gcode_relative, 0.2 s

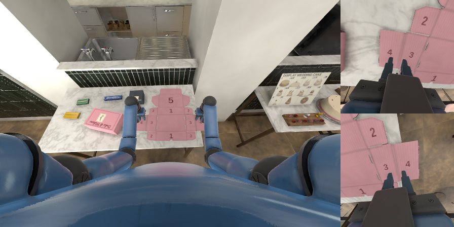R 499 -220 80, 0 8 -100, 0 -100 -8, 25. L 500 219 80, 0 -8 -100, 0 -100 8, 25. Base. Head 0 60. Camera 97 0 865, 50 0 -87, 0 -100 0

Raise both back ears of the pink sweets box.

T1 G91 G1 X0.0 Y-20.1 Z-6.2
T2 G91 G1 X-0.2 Y20.2 Z-6.0
